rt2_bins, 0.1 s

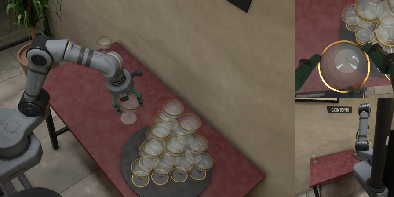R 530 -166 344, 33 2 -94, 54 -83 18, 91. Base. Camera -74 -862 1416, 48 46 -75, 76 -65 8

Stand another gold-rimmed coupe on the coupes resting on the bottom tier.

0 127 109 133 129 129 124 101 128 128 128
